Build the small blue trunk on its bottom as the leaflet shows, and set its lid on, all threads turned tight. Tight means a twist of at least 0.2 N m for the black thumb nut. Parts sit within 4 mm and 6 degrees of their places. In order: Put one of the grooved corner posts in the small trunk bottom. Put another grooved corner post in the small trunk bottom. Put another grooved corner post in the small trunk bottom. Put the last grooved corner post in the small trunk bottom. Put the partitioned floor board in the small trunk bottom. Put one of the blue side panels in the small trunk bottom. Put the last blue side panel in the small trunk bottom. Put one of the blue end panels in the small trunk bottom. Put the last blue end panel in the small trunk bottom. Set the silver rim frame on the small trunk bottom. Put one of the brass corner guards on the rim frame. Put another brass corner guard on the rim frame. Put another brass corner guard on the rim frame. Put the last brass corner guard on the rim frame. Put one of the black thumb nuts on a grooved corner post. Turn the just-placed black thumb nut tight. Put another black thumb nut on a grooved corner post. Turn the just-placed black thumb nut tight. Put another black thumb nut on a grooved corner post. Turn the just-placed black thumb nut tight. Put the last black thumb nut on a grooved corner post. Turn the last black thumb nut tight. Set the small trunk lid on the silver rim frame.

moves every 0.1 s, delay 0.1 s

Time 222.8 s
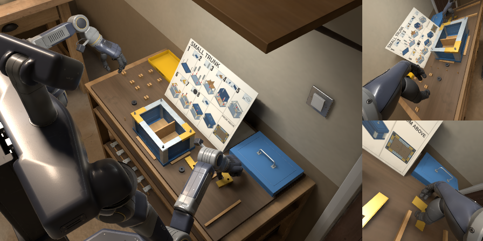C550 R547799433496600497582504557040t515520624i524574625m506575625r490540566l478539560e496762348 L432752534500600500400500507033t515478624i524430625m506429625r490460566l479461560e348702489

R498499498502500497500
R496498497503500496500
hold
hold
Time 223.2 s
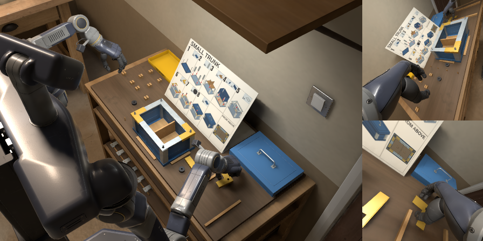C550 R546798433500600500582500557040t515519624i524574625m506574625r490540566l478539560e493764347 L432752534500600500400500507033t515478624i524430625m506429625r490460566l479461560e348702489

hold
hold
hold
R500499499501502500500t500505500i500495500m500495500
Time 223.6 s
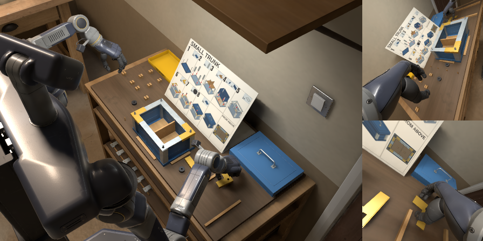C550 R546798433500600500582500557040t515519624i524574625m506574625r490540566l478539560e493764347 L432752534500600500400500507033t515478624i524430625m506429625r490460566l479461560e348702489

R500499499501505500500
R501500498500506499500t500501500i500499500m500499500
R501500498500506500500t500506499i500498499m500498499r500500499l500500499
R500500499500506500500t500500499i500499500m500499500r500501500l501500500
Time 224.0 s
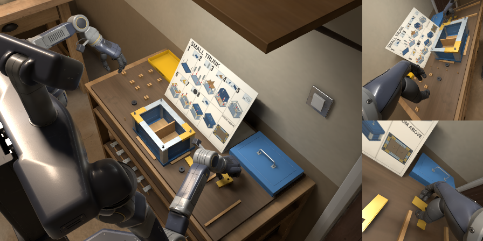C550 R546798433500600501587500550033t515523624i524571625m506571625r490540566l478539559e493764348 L432752534500600500400500507033t515478624i524430625m506429625r490460566l479461560e348702489

R501499499500505500500t500504500i500497500m500497500r500500499l500500499
R500499499500503500500t500503500i500498500m500498500r500500497l501501498
Rt500504500i500498500l501500497
Rt500498500i500501500m500501500r500500501l500500501
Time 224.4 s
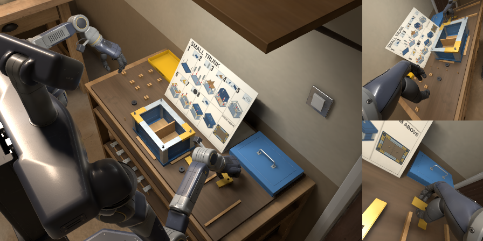C550 R546798433500600500589500545025t515528624i524568625m506568625r490540563l479539557e493764349 L432752534500600500400500507033t515478624i524430625m506429625r490460566l479461560e348702489

Rt500501500i500497500m500497500
Ri500499500m500499500
Rt500505499i500498499m500498499r500501498l500501499
Rt500505499m500499499r500500497l501500497
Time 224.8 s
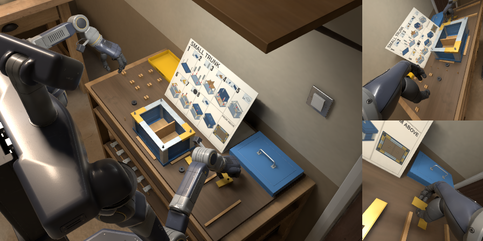C550 R546798433500600500589500545024t515528624i524567625m506567625r490540566l478539559e493764349 L432752534500600500400500507033t515478624i524430625m506429625r490460566l479461560e348702489

Ri500498500m500498500
Rm500498500r500500497l501500498
Rl500500498
Rr500501498
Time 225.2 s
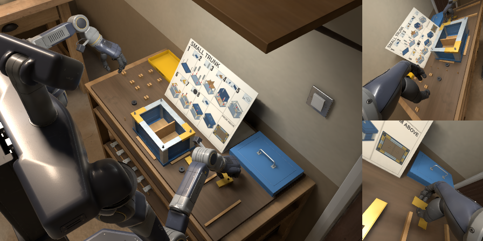C550 R546798433500600500589500545023t515529624i524567625m506567625r490540561l479539555e493764349 L432752534500600500400500507033t515478624i524430625m506429625r490460566l479461560e348702489

Rm500497499r500501498l500501498
hold
Rt501504499
Rt501506499i499497499r499501499
R500500499t501507499m500497499r499501498l500501499
Ri499496499l500501498
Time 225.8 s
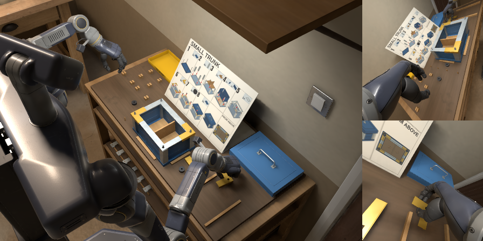C550 R546798433500600500589500545022t515529624i524566625m506566625r490542559l479541554e493764349 L432752534500600500400500507033t515478624i524430625m506429625r490460566l479461560e348702489

R500500498m500496499r500501498
Rt500507498r500501498l500500498
R500498499
R500496499
R500493499
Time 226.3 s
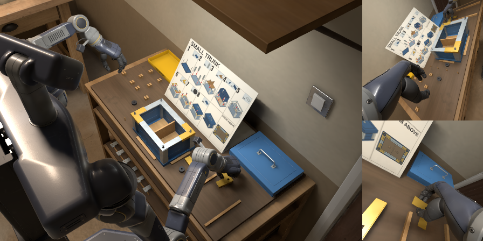C550 R547798433500600500589500545022t515529624i523566625m507566625r490543556l478541551e493764349 L432752534500600500400500507033t515478624i524430625m506429625r490460566l479461560e348702489

R500491498
R499491498
R499492499
R500494499
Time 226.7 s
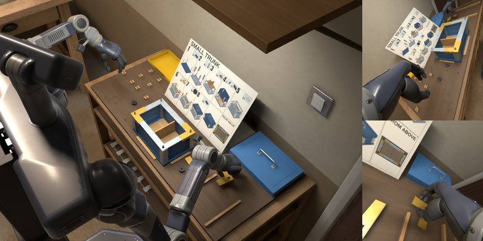C550 R547794433500600500589500545022t515529624i523566625m507566625r490543556l478541551e494763349 L432752534500600500400500507033t515478624i524430625m506429625r490460566l479461560e348702489

hold
hold
hold
R497496502500498500500
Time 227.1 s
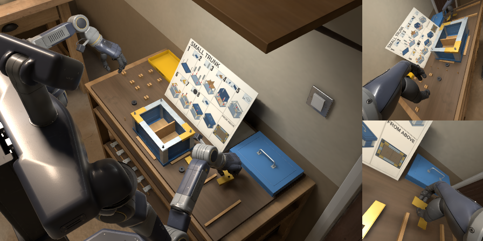C550 R547793433500600500589500545022t515529624i523566625m507566625r490543556l478541551e494763349 L432752534500600500400500507033t515478624i524430625m506429625r490460566l479461560e348702489

R493491506500495500500
R488482512500491500500
R482474517500488500500
R477467522500485500500e522487511
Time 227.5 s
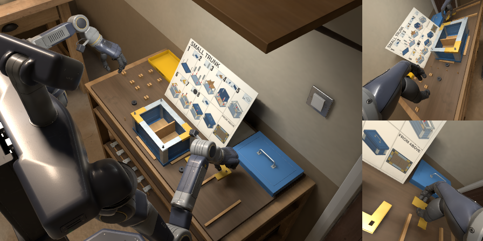C550 R542786438500600500583500556022t515529624i523566625m507566625r490543556l478541551e498761352 L432752534500600500400500507033t515478624i524430625m506429625r490460566l479461560e348702489

R475463525500482500500
R474463526500480500500
R473464528500480501500
R471470530500479501500
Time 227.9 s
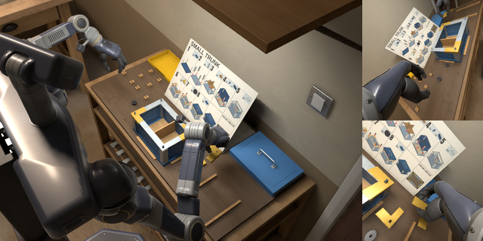C550 R530770451500600500563500578022t515529624i523566625m507566625r490543556l478541551e509754360 L432752534500600500400500507033t515478624i524430625m506429625r490460566l479461560e348702489

R469477531500478500500
R467486533500477500500e512482525
R465493536500475501500e509482527
R463497537500474501500e504484529
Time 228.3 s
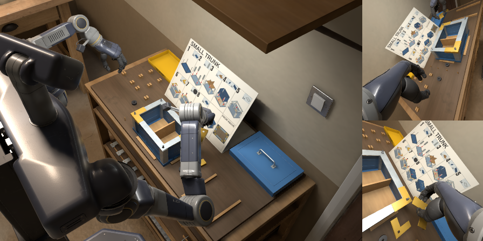C550 R515763466500600499531501595022t515529624i523566625m507566625r490543556l478541551e514746371 L432752534500600500400500507033t515478624i524430625m506429625r490460566l479461560e347702489

R463499538500473501500e500484531
R463500538501473501500e497483533
R463500538501474501500e494481535
R464500538501474501500
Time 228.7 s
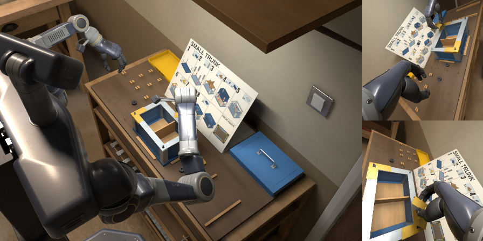C550 R499763484500600498490502599022t515529624i523566625m507566625r490543556l478541551e513737386 L432752534500600500400500507033t515478624i524430625m506429625r490460566l479461560e347701489

R464500538501474500500
R464501536500474500500
R466503534500475501500
R473507528501480501500
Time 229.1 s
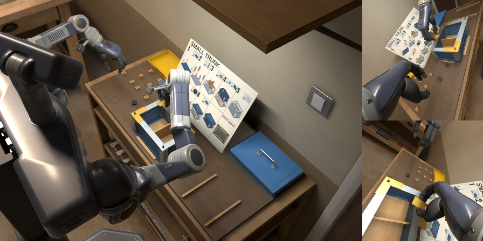C550 R483764501500600497452503588022t515529624i523566625m507566625r490543556l478541551e504727405 L432752534500600500400500507033t515478624i524430625m506429625r490460566l479461560e347701489

R481510520501486500500
R490510510501492500500
R496508502
R499504499
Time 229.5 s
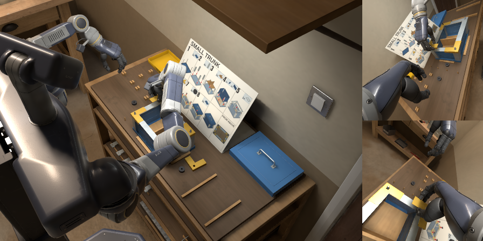C550 R477767507500600497440502580022t515529624i523566625m507566625r490543556l478541551e496723412 L432752534500600500400500507033t515478624i524430625m506429625r490460566l479461560e347701489

hold
hold
hold
R500500498501500500500
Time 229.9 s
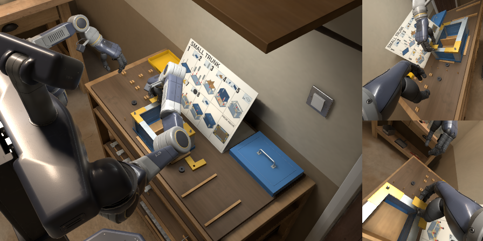C550 R477768507500600498440501580022t515529624i523566625m507566625r490543556l478541551e496723412 L432752534500600500400500507033t515478624i524430625m506429625r490460566l479461560e347701489

R500501498502500499500
R500502498503500499500
R500502498
hold
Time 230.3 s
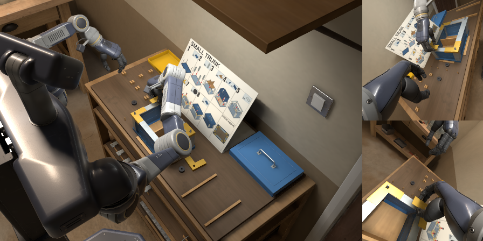C550 R477769507500600501440500580022t515529624i523566625m507566625r490543556l478541551e497725411 L432752534500600500400500507033t515478624i524430625m506429625r490460566l479461560e347701489

R499499498501500500500
hold
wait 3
R500499498
hold
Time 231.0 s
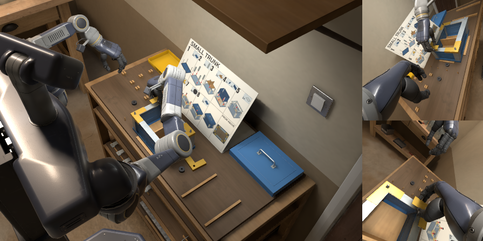C550 R477769507500600502440499580022t515529624i523566625m507566625r490543556l478541551e497726410 L432752534500600500400500507033t515478624i524430625m506429625r490460566l479461560e347701489

hold
R500499498
R500500498
R500502498
R500503498500501499500
R500505498
R500507498500500500500
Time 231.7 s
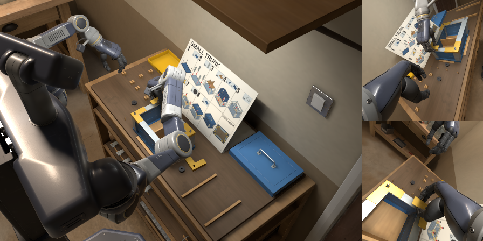C550 R477771507501600502441500580022t515529624i523566625m507566625r490543556l478541551e497726410 L432752534500600500400500507033t515478624i524430625m506429625r490460566l479461560e347701489

R499507498
R499507498i501497500
R500506498
R500502499
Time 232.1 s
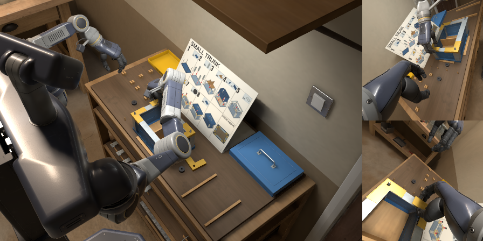C550 R477774507501600501440500580022t515529624i524566625m507566625r490543556l478541551e496727410 L432752534500600500400500507033t515478624i524430625m506429625r490460566l479461560e347701489

R500501498
hold
hold
Rt501505499i499498499
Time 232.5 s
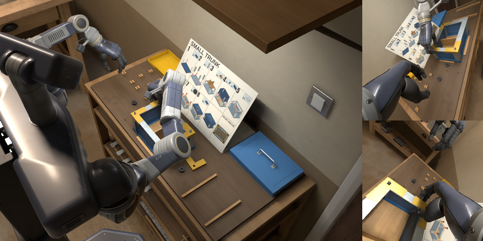C550 R477775507501600501441499580022t515530624i525566626m507566625r490543556l478541551e496728410 L432752534500600500400500507033t515478624i524430625m506429625r490460566l479461560e347701489

Rt500502500i500499500m500499500
Rt500499500i500501500m500501500
Rt500498500i500502500m500502500
Rt500497500i500503500m500503500
hold
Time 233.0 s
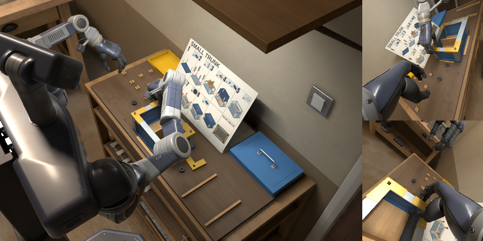C550 R477775507501600501440500580025t515528624i524568626m507568625r490543556l478541551e496728410 L432752534500600500400500507033t515478624i524430625m506429625r490460566l479461560e347701489

Rt500498500i500502500
Rt500498500r500498504l501498503
R499497499t500497500i499502500m500502500r500499503l501498505
R500493498r500498507l500499504
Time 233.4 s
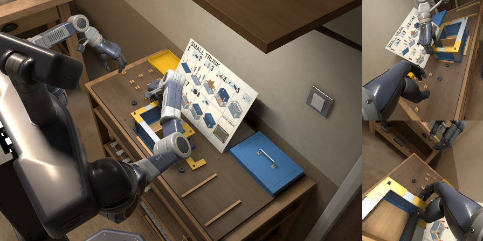C550 R477775507501600501440500580030t515525624i524571626m507570625r490541559l479540554e496727410 L432752534500600500400500507033t515478624i524430625m506429625r490460566l479461560e347701489

R501489496t500497501l500500502 L500499498i500499500m500499500
R504483490500502500500r500499505l500500502 L504500494500501500500
R508480483500503500500t500499500r500500502e519502487 L509501489500503500500
R515482471500505500500r500500502 L518503480500506500500
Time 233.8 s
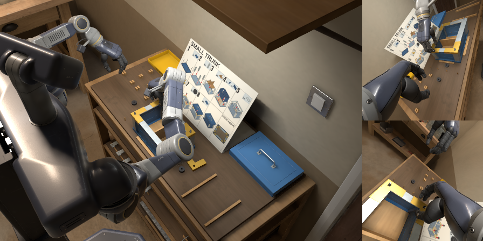C550 R479768503501600501442500582035t515522625i524572626m507572625r490540565l478539557e501728406 L434752532500600500400500509034t515478624i524429625m506429625r490460566l479461560e348702489

R520486461500507500500i500499500l500500502 L526504472500508500500e510502509
R523490455500508501500 L533505466501510500500e514501512
R524493452499509501500 L537506462501511500500e518501515
R524495451499510500500l501500501 L538508460500512500500e522502517
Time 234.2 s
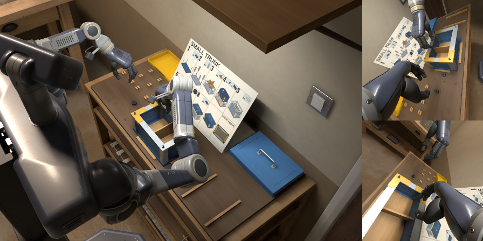C550 R488764488501600502451499587034t515522624i523571626m507572625r490540566l478539558e510734394 L446754520500600500402500522034t515478624i524429625m506429625r490460566l479461560e351702493

R524495452499509500500l501500501 L538507460500512500500e526505518
R524495452499509501500 L539507460500512499500e531504519
R525495451499509501500 L539507460500512499500e535503519
R525495451499509500500 L538507460500512500500e538504518
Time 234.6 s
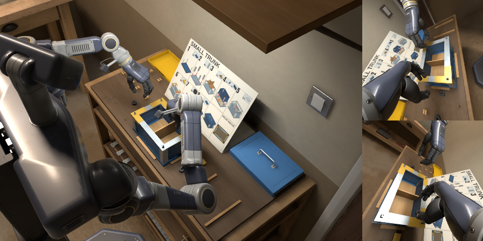C550 R500761464500600502466499594034t515522624i523571626m507572625r490540566l479539559e515745371 L465759501500600500409500542034t515478624i524429625m506428625r490460566l479461560e367703503

R525495451499509500500 L538507460500512500500e541506516
R525495451499509500500 L538507461500512499500e545505514
R525495451499510500500 L538507461500512499500e547503512
R525495451499510500500 L538507460500512500500e552506508
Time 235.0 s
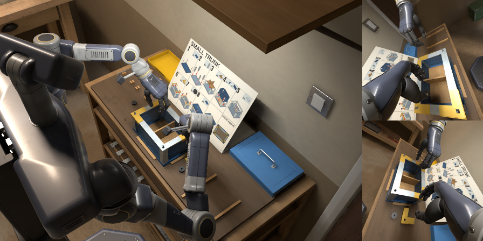C550 R511759443501600501481499598034t515522624i523571626m507572625r490540566l479539559e513751354 L483762484500600500419500558034t515478624i524429625m506428625r490460566l479461560e386705509

R525494452499509500500 L538507460500512500500e553506504
R525495452499509500500 L538508461500512499500e553504500
R525495451499509501500 L538508461500512499500
R525495451499509501500 L538507460500512499500
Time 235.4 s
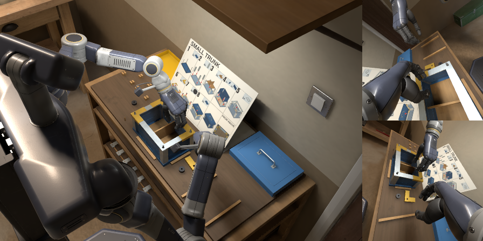C550 R522756421500600501495499600034t515522624i523571626m507572625r490540566l479539559e506755340 L500766466500600500431500572034t515478624i524429625m506428625r490460566l479461560e411707509

R525495452499509500500 L538507461500511500500e554507486
R525494452499509500500 L536509463500511500500e551506482
R525495452499509500500 L532514466501510499500e545510479
R524495452499509500500 L524523474500508499500e533514480
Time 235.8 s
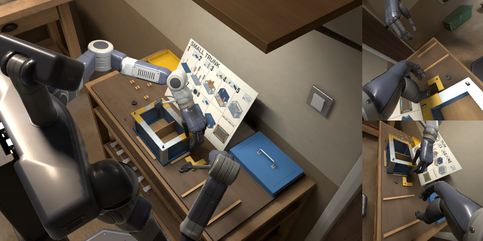C550 R533754400500600501510499600034t515522624i523571626m507572625r490540566l479539559e500757331 L516771450499600500444499583034t515478624i524429625m506428625r490460566l479461560e433711501

R523495453499509500500 L516532483500505499500
R520494460500508500500e497493479 L507536492500503499500
R516495467500507500500e499491478 L501535497
R511497478499505500500 L499525500
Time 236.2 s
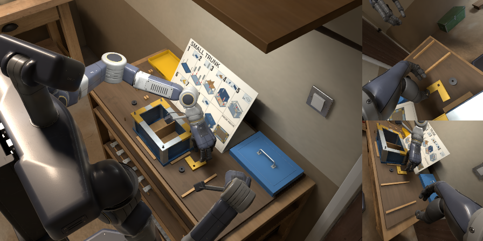C550 R543752382500600501522499597034t515522624i523571626m507572625r490540566l479539559e498755322 L521786445499600500449500586034t515478624i524429625m506428625r490460566l479461560e440720495

R505498488 L498514501
R501499495 L499506501
hold
R499499500
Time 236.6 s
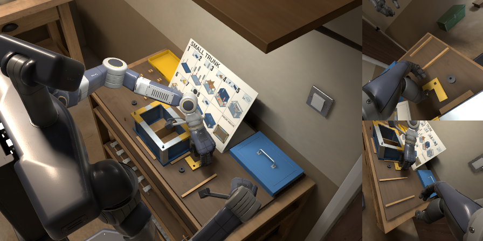C550 R545752378500600500524500597034t515522624i523571626m507572625r490540566l479539559e498755321 L521790445500600500449500586034t515478624i524429625m506428625r490460566l479461560e440722494

R499499500 L498499500
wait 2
R498499501
R497499502 L498499501
R498500502
hold
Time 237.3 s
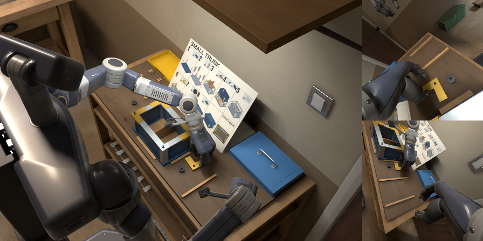C550 R544752379500600500524500597034t515522624i523571626m507572625r490540566l479539559e498755321 L521790445500600500449500586034t515478624i524429625m506428625r490460566l479461560e439722494

hold
R498499500
L499502500
L498505500
L498509500
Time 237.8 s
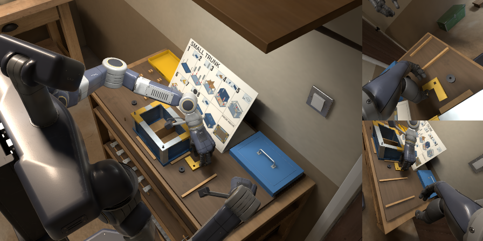C550 R544752379500600500524500597034t515522624i523571626m507572625r490540566l479539559e498755321 L521791445500600500449500586034t515478624i524429625m506428625r490460566l479461560e439722494

L499512501
L499512500
L499511499
L499508500
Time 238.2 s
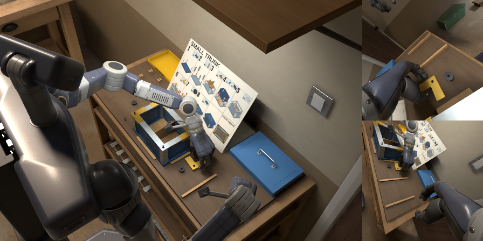C550 R544752379500600500524500597034t515522624i523571626m507572625r490540566l479539559e498755321 L521796445500600500449500586034t515478624i524429625m506428625r490460566l479461560e439726492

L499503500e501499499
L499501500
hold
hold
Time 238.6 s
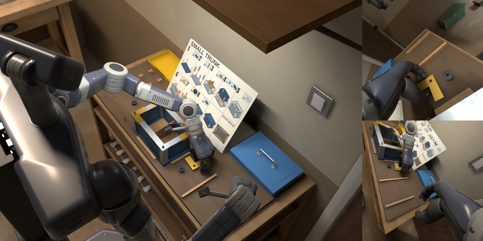C550 R544752379500600500524500597034t515522624i523571626m507572625r490540566l479539559e498755321 L521798445500600500449500586034t515478624i524429625m506428625r490460566l479461560e440726492

L498499500t500498500i500502500m500502500
Lt501495499i499502500m500501500r500500499l500500499
Lt500498500i500502500m500502500r499500500l501500500
Lt500496500i500501500r500500499
Lt500499500i500503500m500502500r500500501l500500501
Lt500497500i500504500m500504500
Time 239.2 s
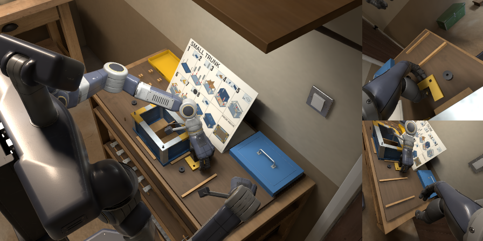C550 R544752379500600500524500597034t515522624i523571626m507572625r490540566l479539559e498755321 L521798445500600500449500586027t515473624i524431625m506431625r490460566l479461559e439726492

Li500504500
Lt500501500i500499500m500499500
Lt500496499i500501500m500500499r500500498l501500499
Lt500495499r500500497l501500497
Li500503499m500502500
